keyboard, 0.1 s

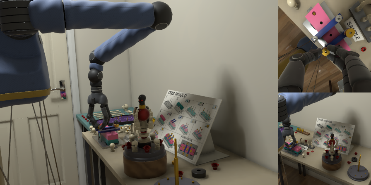R -231 398 1527, 1 100 -1, 93 -1 -36, 12, tips 0 -18 176, 15 16 177, -15 18 177. Base. Camera 505, -1 15 99, 100 5 0

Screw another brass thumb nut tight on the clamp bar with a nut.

> e11 x12
